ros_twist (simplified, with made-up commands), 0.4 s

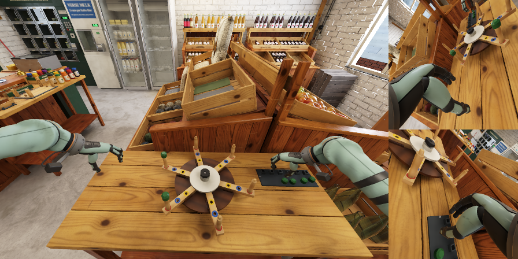R 488 -337 935, -2 1 -100, 72 69 -1, 34, tips 13 16 105, 17 63 105, 3 63 105. L 452 303 1012, 0 0 -100, -63 77 0, 58, tips 13 -3 105, 18 -75 105, 3 -75 105. Base. Head 1 32. Camera 133 1 1413, 79 1 -61, 1 -100 0

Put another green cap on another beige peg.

right_twist: {linear: {x: 0.045, y: -0.148, z: -0.135}, angular: {x: 0.00, y: -0.04, z: 0.03}}
right_gripper: {position: 0.034}
right_thumb: {thumb_x: 0.000, thumb_y: 0.000, thumb_z: 0.000}
right_index: {index_x: 0.000, index_y: 0.000, index_z: 0.000}
right_middle: {middle_x: 0.000, middle_y: 0.000, middle_z: 0.000}
left_twist: {linear: {x: 0.000, y: -0.001, z: 0.000}, angular: {x: 0.00, y: 0.00, z: 0.00}}
left_gripper: {position: 0.059}
left_thumb: {thumb_x: 0.000, thumb_y: 0.000, thumb_z: 0.000}
left_index: {index_x: 0.000, index_y: 0.000, index_z: 0.000}
left_middle: {middle_x: 0.000, middle_y: 0.000, middle_z: 0.000}
cmd_vel: {linear: {x: 0.000, y: 0.000}, angular: {z: 0.000}}
head: {pan: 0.00, tilt: 0.00}
